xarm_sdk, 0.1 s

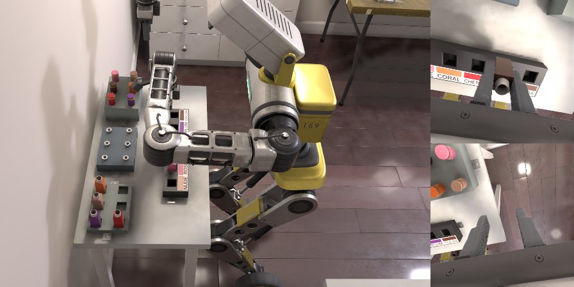R 423 -342 205, 0 0 -100, 0 -100 0, 40. L 351 -56 109, 0 0 -100, 0 -100 0, 23. Base. Camera 301 938 1153, -8 -64 -76, -100 3 8
right.set_servo_cartesian([423.5, -342.3, 205.5, 179.9, 0.0, 0.1])
right.set_gripper_position(311)
left.set_servo_cartesian([351.2, -56.1, 109.0, -179.7, 0.0, 0.0])
left.set_gripper_position(178)
base.move(0.0, 0.0, 0.0)

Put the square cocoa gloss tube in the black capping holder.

right.set_servo_cartesian([423.6, -342.5, 204.7, 179.9, -0.1, 0.0])
left.set_servo_cartesian([333.8, -101.2, 104.9, -180.0, 0.0, 0.0])
left.set_gripper_position(140)
